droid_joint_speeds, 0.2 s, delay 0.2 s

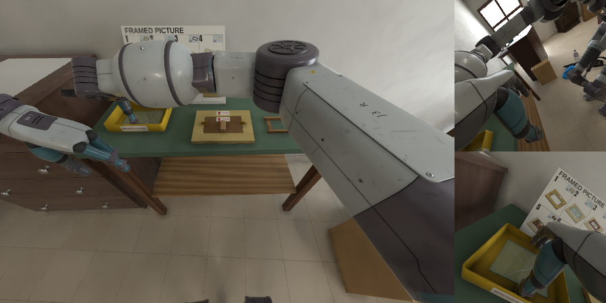R joints 126 -5 -94 80 44 -84 91, 796 324 34, 15 2 -99, 99 -2 15, 105, tips 22 -4 153, 30 121 154, 6 120 155. L joints 64 88 -23 129 128 -68 -58, 481 292 97, 0 -13 -99, 3 99 -13, 58, tips 21 -4 153, 21 -111 155, 9 -55 93. Torso joints 269. Base. Camera 257 -4 413, 64 -3 -77, -5 -100 0

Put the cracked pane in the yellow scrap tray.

[0.07, 0.00, 0.10, -0.01, 0.08, -0.08, -0.09, 0.29, -0.002, 0.035, 0.000, 0.000, -0.038, 0.003, 0.000, -0.033, 0.002, 0.00, 0.01, 0.00, 0.00, 0.00, 0.00, 0.00, 0.51, 0.000, 0.000, 0.000, 0.000, 0.000, 0.000, 0.000, 0.000, 0.000, 0.000, 0.000, 0.000, 0.00]
